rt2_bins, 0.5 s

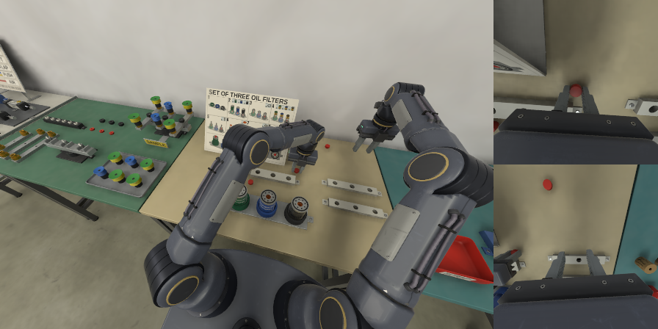R 623 -312 152, 0 0 -100, 9 -100 0, 41. L 561 -87 20, 0 0 -100, 0 -100 0, 23. Base. Camera 49 18 622, 62 16 -77, 25 -97 0

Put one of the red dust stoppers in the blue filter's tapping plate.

0 128 128 128 128 128 128 160 119 132 146 128 128 128 226 128 128 128
